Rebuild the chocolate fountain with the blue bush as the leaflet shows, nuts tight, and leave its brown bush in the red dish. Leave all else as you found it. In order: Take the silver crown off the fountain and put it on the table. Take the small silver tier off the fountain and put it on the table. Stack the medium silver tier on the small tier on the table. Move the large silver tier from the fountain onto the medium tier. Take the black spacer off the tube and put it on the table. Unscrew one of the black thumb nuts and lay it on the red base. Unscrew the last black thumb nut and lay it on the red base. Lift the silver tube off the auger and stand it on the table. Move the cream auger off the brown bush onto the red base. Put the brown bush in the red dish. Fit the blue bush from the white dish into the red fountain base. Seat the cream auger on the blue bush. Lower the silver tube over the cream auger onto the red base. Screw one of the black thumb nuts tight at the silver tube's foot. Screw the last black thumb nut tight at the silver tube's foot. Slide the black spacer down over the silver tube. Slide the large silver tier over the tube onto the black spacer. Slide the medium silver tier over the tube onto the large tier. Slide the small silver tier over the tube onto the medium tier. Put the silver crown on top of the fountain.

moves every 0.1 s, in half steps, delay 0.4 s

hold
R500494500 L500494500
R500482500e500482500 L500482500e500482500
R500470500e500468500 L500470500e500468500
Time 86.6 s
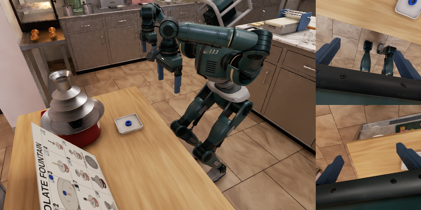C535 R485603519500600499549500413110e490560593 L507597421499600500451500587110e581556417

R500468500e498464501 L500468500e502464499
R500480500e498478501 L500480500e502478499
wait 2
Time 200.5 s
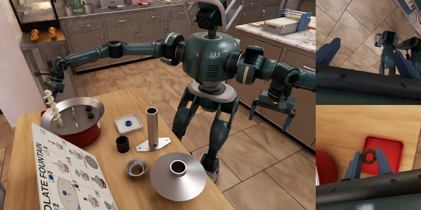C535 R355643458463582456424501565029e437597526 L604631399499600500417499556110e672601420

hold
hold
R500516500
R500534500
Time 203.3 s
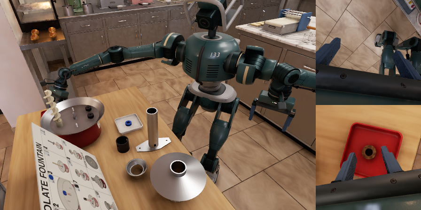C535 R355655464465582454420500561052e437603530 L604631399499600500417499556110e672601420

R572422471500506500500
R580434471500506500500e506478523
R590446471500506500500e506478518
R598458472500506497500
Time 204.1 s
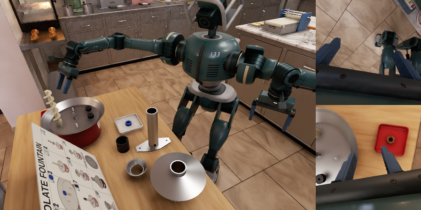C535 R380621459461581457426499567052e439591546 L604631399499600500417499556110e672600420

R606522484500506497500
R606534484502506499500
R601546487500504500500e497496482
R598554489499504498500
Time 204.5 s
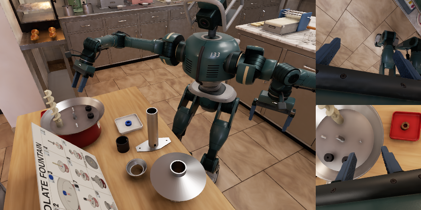C535 R403617454459581459429499571052e439590548 L604631399499600500417499556110e672600420

R592560491
R589570491502502499500
R584576490502502499500
R581576489
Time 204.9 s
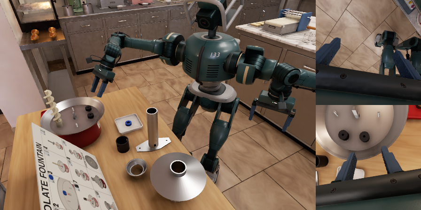C535 R425624450457582461432499574052e439590545 L604631399499600500417499556110e672600420

R581572489
R580564488e499516432
R570544487500498500500e500508438
R551520489e502504452
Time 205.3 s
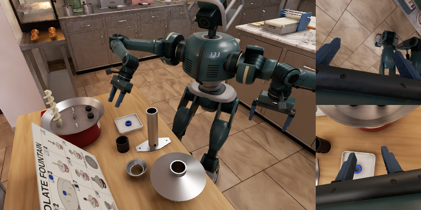C535 R443638448456582462434500575052e437592538 L604631399499600500417499556110e672600420

R528506495e501500474
R509502499
hold
hold
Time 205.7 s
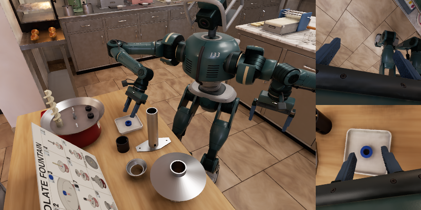C535 R459651446457582462434500575052e437595524 L604631399499600500417499556110e672601420

R489510498
R477520495
R471532491
R475536486
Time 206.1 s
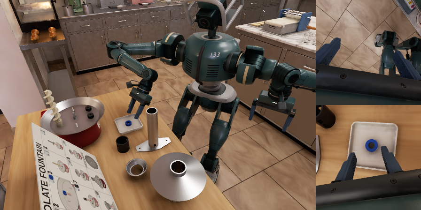C535 R463652445457582462434500575052e437595521 L604631399499600500417499556110e672600420

R481534487
R487526489500498500500
R494514495
hold
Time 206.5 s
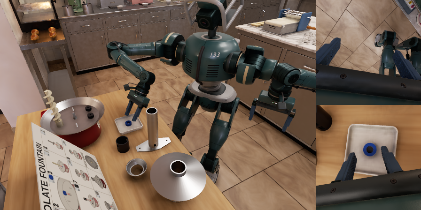C535 R459656444457582462434500575052e437597522 L604631399499600500417499556110e672600420

hold
R500500500500500500490
hold
hold
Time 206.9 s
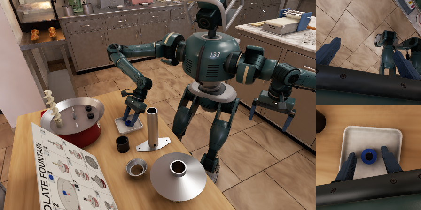C535 R456661441457582462433500574052e437599522 L604631399499600500417499556110e672600420

hold
R500500500500500500485
hold
hold
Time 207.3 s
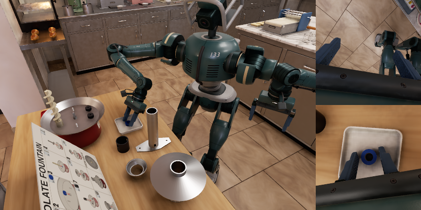C535 R456661441457582462433500574042e437599522 L604631399499600500417499556110e672600420

hold
hold
R500500500500500500497
hold
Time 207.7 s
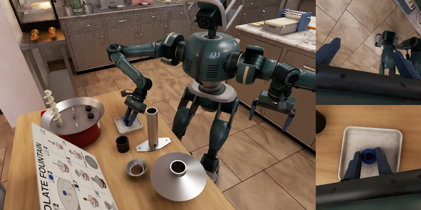C535 R456661441457582462433499574029e437599522 L604631399499600500417499556110e672600420

hold
R500478500
R496454498
R487426495e499464516
R474410491e499456520
R465398488e501458522
R457400488e503464518
R447406488e502468520
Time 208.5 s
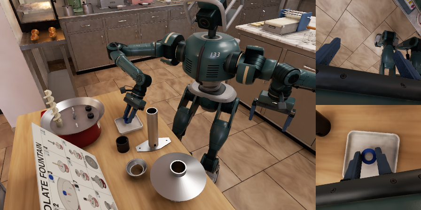C535 R456655441457582462433500574029e437598522 L604631399499600500417499556110e672600420

R440416488e503474518
R435438487e502484513
R428462485e500496510
R412482476
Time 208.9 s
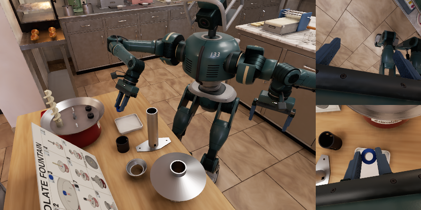C535 R448634439457582462433500574029e437589526 L604631399499600500417499556110e672600420

R400496470
R394506465
R395508462
R402508462e503502466
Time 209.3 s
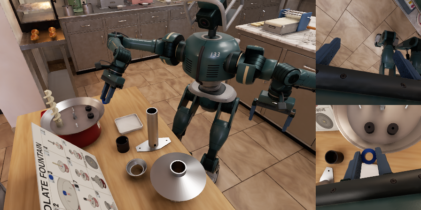C535 R433622436458582462433500574029e438586529 L604631399499600500417499556110e672600420

R415508467e504498460
R444510476
R472514488
R491510494
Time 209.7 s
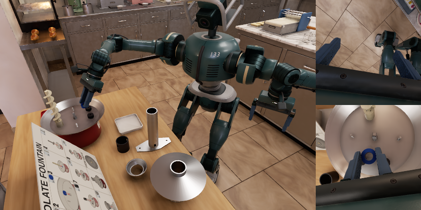C535 R411623429458583462433500574029e438587525 L604631399499600500417499556110e672600420

hold
R502500499
hold
hold
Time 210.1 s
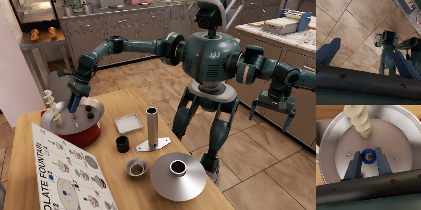C535 R401625425458582462433500574029e438587519 L604631399499600500417499556110e672600420

R500500500
R500504500
R501510502
R501514502
R500514503
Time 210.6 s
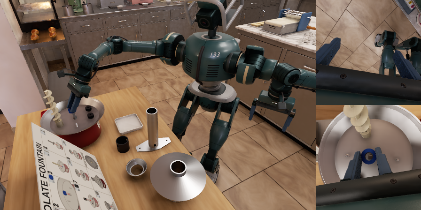C535 R401626425457582462433500574029e438588519 L604631399499600500417499556110e672600420

R498514501
R500516500
R500518500
R500518500
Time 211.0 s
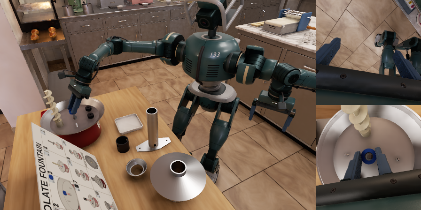C535 R401628425457582462433500574029e438588519 L604631399499600500417499556110e672600420

R500514500
hold
hold
hold
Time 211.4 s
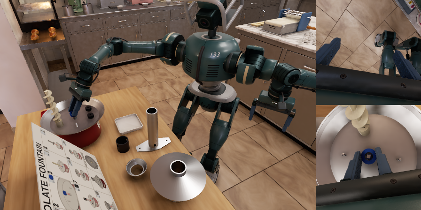C535 R401631425457582462433500574029e438590519 L604631399499600500417499556110e672600420

R501506502
R501514502
R500518500
R500518500
R500510500
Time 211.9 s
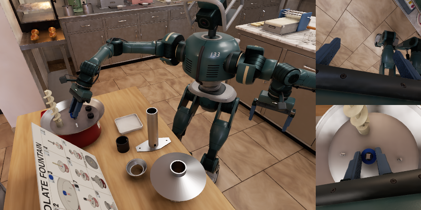C535 R401632425457582462433500574029e438590519 L604631399499600500417499556110e672600420

hold
hold
R500500500500500500523
hold
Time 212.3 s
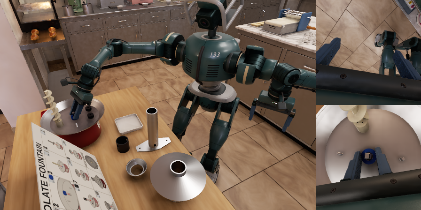C535 R401636425457582462433500574029e438592520 L604631399499600500417499556110e672600420

hold
hold
hold
hold
hold
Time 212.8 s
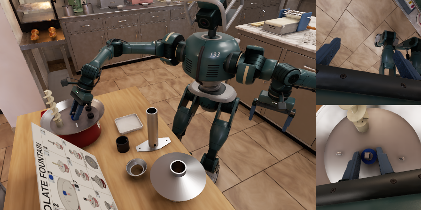C535 R401636425457582462433500574038e438592520 L604631399499600500417499556110e672600420

hold
R507486507
R513470511
R509454509497500502500
R500444500493500505505
R490420490489500513500
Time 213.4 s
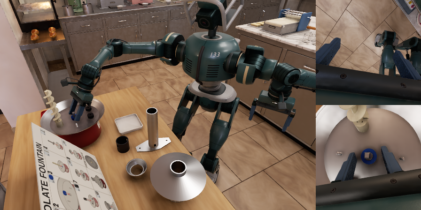C535 R401636425457582462433500574052e438592520 L604631399499600500417499556110e672600420

R484398484484500519508
R482388481481500521500e504468499
R482392481482500520500e506468498
R487416485488500514500e505474494
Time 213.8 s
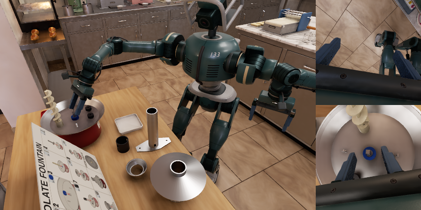C535 R402627426456580460433500574054e438589522 L604631399499600500417499556110e672600420

R492444489493500507500
R494470495
hold
hold
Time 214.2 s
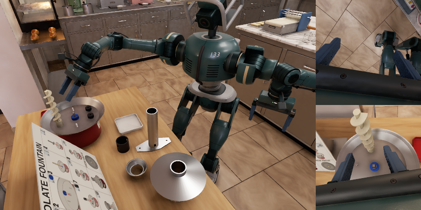C535 R399608423447569452433500574062e439583523 L604631399499600500417499556110e672600420

hold
hold
hold
R500502500
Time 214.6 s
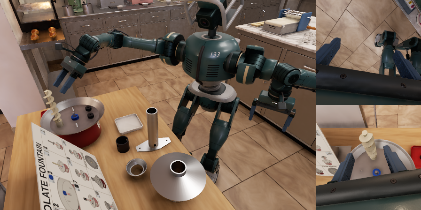C535 R398597421443565449433500574062e439581521 L604631399499600500417499556110e672600420

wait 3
R491510494
R482522486
R475530479
R473530475
R471532474
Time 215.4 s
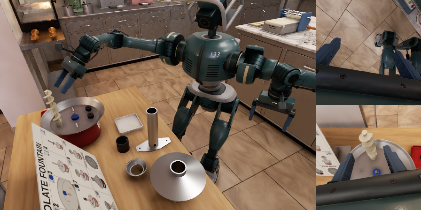C535 R398597421443565449433500574062e439581521 L604631399499600500417499556110e672600420

R474530474498500501500
R478526479
R484520484
R490510493
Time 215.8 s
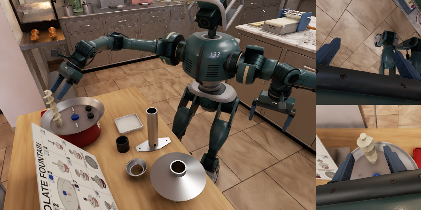C535 R393603418443565449433500574062e439583517 L604631399499600500417499556110e672600420

hold
hold
R502500499500500500482
hold
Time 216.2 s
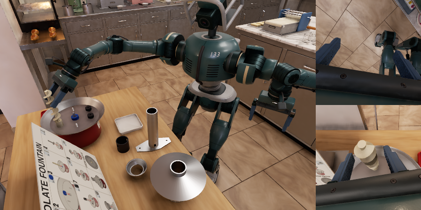C535 R388608413443564449433500574062e440585512 L604631399499600500417499556110e672600420

hold
hold
R500500500500500500484
hold
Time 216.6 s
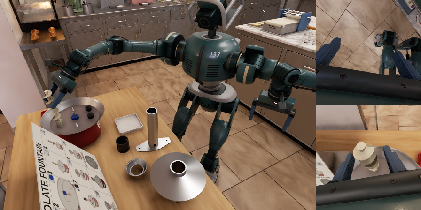C535 R388609413443564449433500574057e440586512 L604631399499600500417499556110e672600420

hold
hold
hold
R501500502500500500495
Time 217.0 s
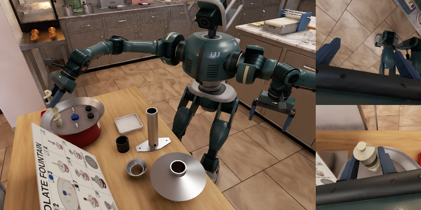C535 R388609413443564449433500574035e440586512 L604631399499600500417499556110e672600420

hold
R500500500
hold
R500498500
R500486500
R501470502
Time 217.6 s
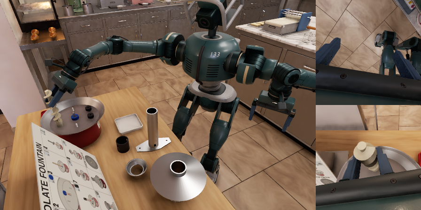C535 R388609413443564449433500574032e440586512 L604631399499600500417499556110e672600420

R514458510
R524452520
R530456528500502500500
R532464531
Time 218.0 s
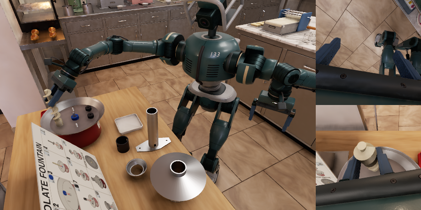C535 R388607413443564449433500574032e440585512 L604631399499600500417499556110e672600420

R538482537
R539494541
R529506531
R515512514
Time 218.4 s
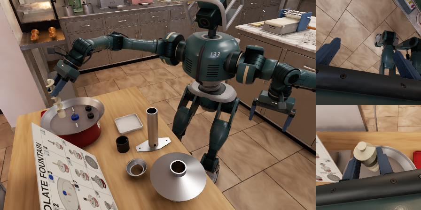C535 R393598417443564449434500575032e440582515 L604631399499600500417499556110e672600420

R505510504e501494504
hold
hold
hold
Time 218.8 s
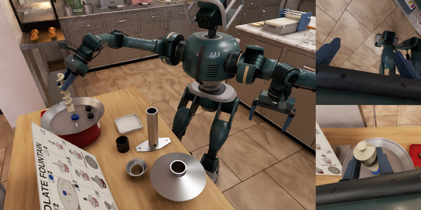C535 R399597424442564449434500575032e439582524 L604631399499600500417499556110e672600420

R500508497
R500516497
R500520497
R500518500
